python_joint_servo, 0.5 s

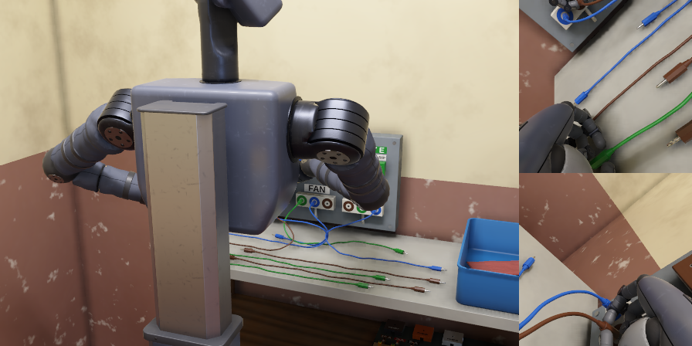R joints 52 6 -58 60 82 -41 -60, 624 116 85, 27 31 -91, 13 93 35, 0, tips 17 37 105, 19 57 108, 7 45 63, -10 43 56, -21 41 51. L joints 35 60 -82 124 3 -66 80, 401 227 -4, 3 8 -100, -100 5 -3, 8, tips 17 -30 106, 18 -63 108, 6 -44 74, -10 -40 66, -21 -39 60. Torso joints 760. Base. Camera -971 -455 673, 90 34 -28, 34 -94 -2
right.servo_j([0.902, 0.110, -1.017, 1.044, 1.439, -0.709, -1.043])
right.gripper.move(0.000)
right.move_thumb(0.017, 0.037, 0.105)
right.move_index(0.019, 0.057, 0.108)
right.move_middle(0.007, 0.045, 0.063)
right.move_ring(-0.010, 0.043, 0.056)
right.move_little(-0.021, 0.041, 0.051)
left.servo_j([0.608, 1.043, -1.438, 2.166, 0.046, -1.160, 1.391])
left.gripper.move(0.008)
left.move_thumb(0.017, -0.030, 0.106)
left.move_index(0.018, -0.063, 0.108)
left.move_middle(0.006, -0.044, 0.074)
left.move_ring(-0.010, -0.040, 0.066)
left.move_little(-0.021, -0.039, 0.060)
torso.move(0.760)
base.move(0.000, 0.000, 0.000)

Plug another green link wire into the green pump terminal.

right.servo_j([0.897, 0.117, -1.019, 1.064, 1.425, -0.700, -1.025])
right.gripper.move(0.004)
right.move_thumb(0.017, 0.033, 0.106)
right.move_index(0.018, 0.060, 0.108)
right.move_ring(-0.011, 0.043, 0.055)
left.servo_j([0.607, 1.042, -1.440, 2.161, 0.045, -1.157, 1.391])
left.gripper.move(0.002)
left.move_thumb(0.017, -0.031, 0.106)
left.move_index(0.018, -0.056, 0.108)
left.move_middle(0.006, -0.043, 0.073)
left.move_ring(-0.010, -0.041, 0.066)
left.move_little(-0.021, -0.039, 0.059)
